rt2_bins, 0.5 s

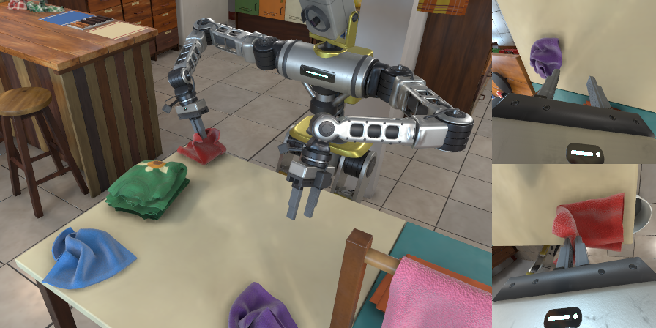R 288 -328 919, 1 42 -91, -2 -91 -42, 7. L 535 200 1008, 42 3 -91, -88 26 -40, 52. Base. Camera 1223 538 1659, -67 -48 -56, -59 81 1

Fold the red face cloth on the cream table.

0 127 119 120 149 128 129 245 128 128 128 128 128 128 134 128 128 128
